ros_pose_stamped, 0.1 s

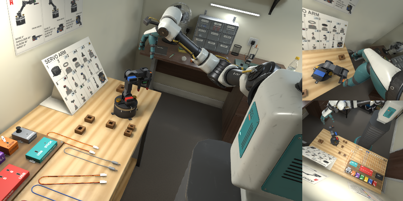R 468 -573 351, 4 3 -100, 70 -71 0, 90, tips 15 -5 124, 24 100 126, 6 99 126, -10 40 66, -21 39 60. Base. Camera 235 440 758, 13 -83 -55, -95 -27 17
pose: {position: {x: 0.4684, y: -0.5732, z: 0.3510}, orientation: {x: -0.925, y: -0.379, z: -0.026, w: 0.008}}
gripper: {position: 0.0896}
thumb: {thumb_x: 0.0150, thumb_y: -0.0053, thumb_z: 0.1244}
index: {index_x: 0.0242, index_y: 0.0996, index_z: 0.1259}
middle: {middle_x: 0.0062, middle_y: 0.0989, middle_z: 0.1257}
ring: {ring_x: -0.0099, ring_y: 0.0401, ring_z: 0.0659}
little: {little_x: -0.0210, little_y: 0.0391, little_z: 0.0596}
base: {forward: 0.0000, left: 0.0000, turn_left: 0.000}

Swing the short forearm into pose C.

pose: {position: {x: 0.4740, y: -0.5697, z: 0.3628}, orientation: {x: -0.925, y: -0.379, z: -0.024, w: 0.008}}
gripper: {position: 0.0898}
thumb: {thumb_x: 0.0151, thumb_y: -0.0057, thumb_z: 0.1244}
index: {index_x: 0.0241, index_y: 0.0997, index_z: 0.1259}
middle: {middle_x: 0.0062, middle_y: 0.0994, middle_z: 0.1257}
ring: {ring_x: -0.0099, ring_y: 0.0400, ring_z: 0.0659}
little: {little_x: -0.0207, little_y: 0.0391, little_z: 0.0597}
base: {forward: 0.0001, left: 0.0000, turn_left: 0.000}
